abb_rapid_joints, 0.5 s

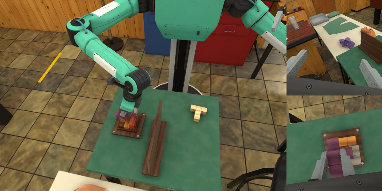R joints 93 29 -95 87 -99 104 145, 651 -203 1053, 1 -36 -93, -100 -2 -1, 25. L joints 45 53 20 138 -102 99 3, 447 346 1365, 87 -34 -34, -46 -81 -36, 110. Torso joints 695. Base. Camera 1068 16 1723, -60 -18 -78, -22 97 -6
T_ROB_R: MoveAbsJ [93.1,29.4,-95.3,87.1,-99.5,103.5,145.4], vmax, fine, tool0;
T_ROB_R: g_MoveTo 24.6;
T_ROB_L: MoveAbsJ [45.3,52.7,19.9,138.5,-101.7,98.8,3.3], vmax, fine, tool0;
T_ROB_L: g_MoveTo 110.0;
Set_torso [694.9];
Set_base [0.0,0.0,0.0];

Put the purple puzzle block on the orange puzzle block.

T_ROB_R: MoveAbsJ [92.4,29.3,-95.6,86.7,-99.9,103.0,146.4], vmax, fine, tool0;
T_ROB_R: g_MoveTo 0.0;
